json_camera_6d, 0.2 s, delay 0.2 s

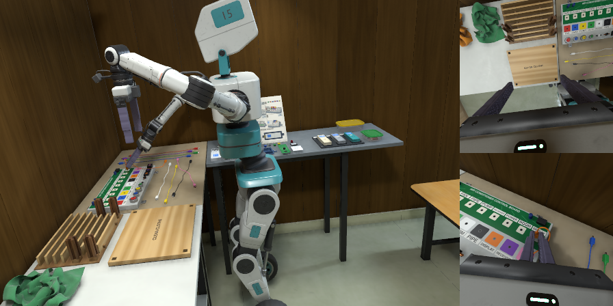R -557 67 1840, -58 82 1, -38 -28 88, 11. L -327 -68 1144, 10 93 34, -5 -34 94, 128. Base. Camera 1481, -10 -93 -34
{"right": {"position": [-0.557, 0.067, 1.840], "rotation": [-0.722, -0.506, -0.473, -0.381, -0.280, 0.881], "gripper": 0.011}, "left": {"position": [-0.327, -0.068, 1.144], "rotation": [-0.994, 0.112, -0.009, -0.047, -0.338, 0.940], "gripper": 0.128}, "base": [0.000, 0.000, 0.000]}

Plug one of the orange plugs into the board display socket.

{"right": {"position": [-0.550, 0.087, 1.852], "rotation": [-0.748, -0.473, -0.465, -0.371, -0.283, 0.885], "gripper": 0.007}, "left": {"position": [-0.328, -0.067, 1.145], "rotation": [-0.994, 0.113, -0.009, -0.047, -0.338, 0.940], "gripper": 0.128}, "base": [0.000, 0.000, 0.000]}
